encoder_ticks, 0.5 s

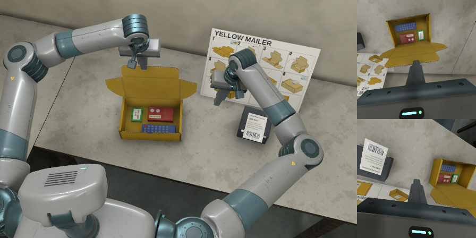R joints 74 44 -70 89 88 -91 36, 657 -259 173, -3 21 -98, -13 97 21, 0. L joints 93 15 -79 88 80 -99 79, 679 19 307, 21 3 -98, -13 99 0, 0. Torso joints 753. Base. Camera -73 -227 1396, 46 7 -89, 17 -99 1
2885,2545,1256,3062,3047,1008,2455,0,3103,2220,1144,3047,2956,922,2941,0,753,0,0,2048

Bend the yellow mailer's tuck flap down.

2885,2543,1256,3056,3047,1008,2452,0,3079,2240,1124,3222,2900,915,3087,0,753,0,0,2048
